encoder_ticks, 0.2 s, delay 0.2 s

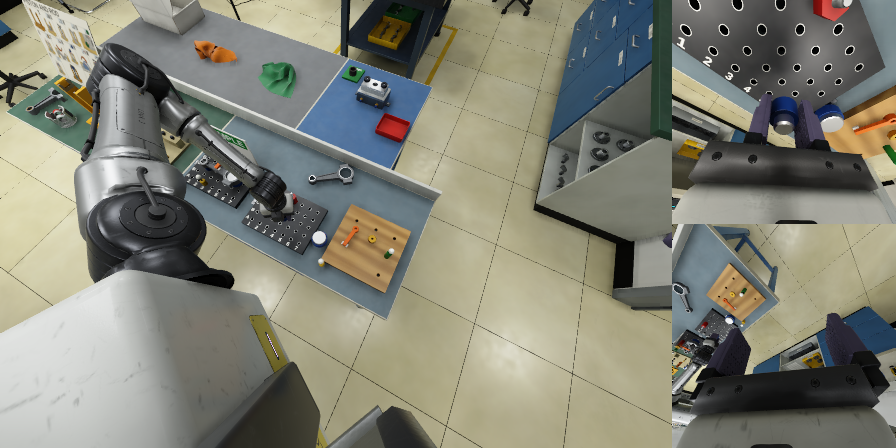R joints 117 29 -98 84 113 -98 55, 554 -146 565, 0 0 -100, 0 -100 0, 94. L joints 47 86 -106 131 41 -52 -53, 201 400 92, 0 0 -100, 90 -44 0, 30. Torso joints 491. Base. Head 57 69. Camera 190 47 794, 19 30 -93, 84 -54 0
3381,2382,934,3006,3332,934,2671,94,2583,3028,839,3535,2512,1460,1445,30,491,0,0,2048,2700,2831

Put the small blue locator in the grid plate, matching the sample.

3381,2382,933,3005,3332,933,2670,94,2541,3103,830,3405,2580,1626,1360,0,491,0,0,2048,2699,2831
